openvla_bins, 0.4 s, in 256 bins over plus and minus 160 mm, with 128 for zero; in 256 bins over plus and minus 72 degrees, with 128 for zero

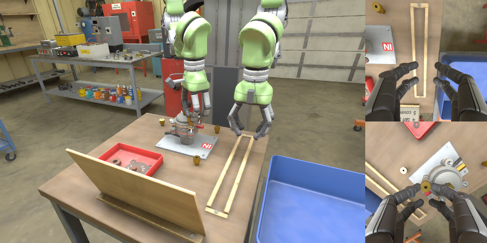R 43 -22 664, 5 88 47, -40 -41 82, 18, tips 19 -17 147, 18 17 146, -18 13 145, -18 -13 145. L 189 26 580, 5 88 47, 89 17 -42, 32, tips 18 24 147, 18 -24 146, -18 -23 146, -18 24 147. Base. Camera 1251, -5 -88 -47

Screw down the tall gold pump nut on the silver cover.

127 134 117 132 206 170 2 128 135 125 128 118 123 128 119 124 128 137 124 128 128 128 128 128 128 65 128 128 128 128 128 128 128 128 128 128 128 128 128 128 128
